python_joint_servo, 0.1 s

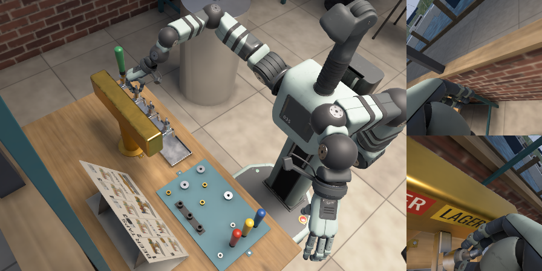R joints 155 73 31 98 70 14 -38, 476 -513 254, 0 0 -100, 81 -58 0, 12, tips 13 25 105, 20 51 106, 5 49 105, -8 35 50. L joints 166 4 16 71 73 -48 -13, 498 301 542, 1 0 -100, -66 -75 -1, 81, tips 13 10 103, 18 -89 104, 3 -89 105, -11 -90 102. Torso joints 690. Base. Camera 862 337 1237, -39 -43 -81, -80 60 7
right.servo_j([2.703, 1.273, 0.550, 1.708, 1.223, 0.238, -0.669])
right.gripper.move(0.012)
right.move_thumb(0.013, 0.025, 0.105)
right.move_index(0.020, 0.051, 0.106)
right.move_middle(0.005, 0.049, 0.105)
right.move_ring(-0.008, 0.035, 0.050)
left.servo_j([2.892, 0.071, 0.280, 1.241, 1.269, -0.835, -0.222])
left.gripper.move(0.081)
left.move_thumb(0.013, 0.010, 0.103)
left.move_index(0.018, -0.089, 0.104)
left.move_middle(0.003, -0.089, 0.105)
left.move_ring(-0.011, -0.090, 0.102)
torso.move(0.690)
base.move(0.000, 0.000, 0.000)

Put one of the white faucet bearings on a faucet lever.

right.servo_j([2.701, 1.265, 0.551, 1.714, 1.231, 0.239, -0.646])
right.gripper.move(0.014)
right.move_thumb(0.013, 0.024, 0.105)
right.move_index(0.020, 0.052, 0.106)
right.move_middle(0.005, 0.051, 0.105)
